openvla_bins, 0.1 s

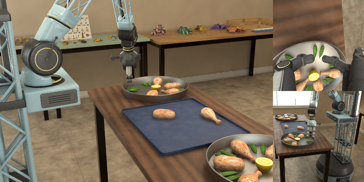R -37 -70 1888, 4 85 52, 0 -52 85, 21, tips 0 -24 158, 30 118 163, 0 21 160, -30 124 157. Base. Camera 604, -3 -95 -31

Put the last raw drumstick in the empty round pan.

128 127 127 128 128 128 35 128 128 128 128 128 128 128 128 128 128 128 128 128 128 128
